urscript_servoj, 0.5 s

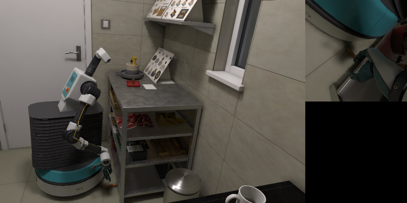R joints -9 18 94 36 -45 -106, 221 -323 157, 23 -39 -89, 3 92 -39, 39, tips 15 20 125, 23 74 126, 6 75 125, -10 40 66, -21 39 60. Torso joints 15. Base. Camera -244 -1648 1390, 49 79 -36, 87 -49 8
servoj([-0.1606, 0.3072, 1.6488, 0.6308, -0.7798, -1.8509])
rq_move(150)
set_thumb([0.015, 0.020, 0.125])
set_index([0.023, 0.074, 0.126])
set_middle([0.006, 0.075, 0.125])
set_ring([-0.010, 0.040, 0.066])
set_little([-0.021, 0.039, 0.060])
set_torso([0.015])
set_base([0.000, 0.000, 0.0000])

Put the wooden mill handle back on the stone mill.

servoj([0.0106, 0.2607, 1.3818, 0.9026, -0.7611, -2.0424])
rq_move(154)
set_thumb([0.015, 0.021, 0.125])
set_index([0.023, 0.073, 0.126])
set_middle([0.006, 0.074, 0.125])
set_ring([-0.010, 0.040, 0.067])
set_base([0.000, 0.000, 0.0001])
